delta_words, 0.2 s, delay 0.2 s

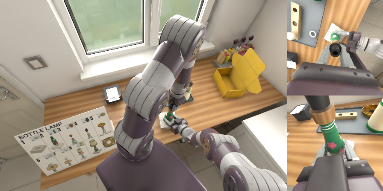R 164 830 385, -45 47 76, 86 0 51, 55. L 161 678 389, 0 100 1, 42 0 -91, 36. Base. Head 50 56. Camera 901, 0 83 56, 100 0 0

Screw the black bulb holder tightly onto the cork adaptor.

R right 0 tipaway 0 close 12 L right 0 ccw 15 close 15 B500500500
